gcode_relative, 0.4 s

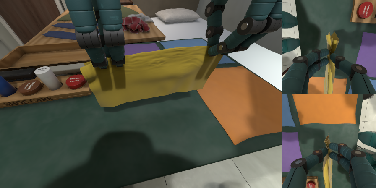R 335 -181 965, 1 0 -100, -100 0 -1, 1, tips 0 -11 146, 12 8 146, -12 8 146. L 337 -2 964, 0 1 -100, 100 0 0, 1, tips 0 10 146, 12 -8 146, -12 -8 146. Base. Head -12 48. Camera 185 -16 1041, 65 -14 -74, -21 -98 0

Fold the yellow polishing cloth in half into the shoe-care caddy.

T1 G91 G1 X23.2 Y5.1 Z1.5 A0.1 B-2.0 C0.0 S0.0
T2 G91 G1 X22.5 Y5.3 Z0.9 A0.1 B-1.9 C0.0 S0.0
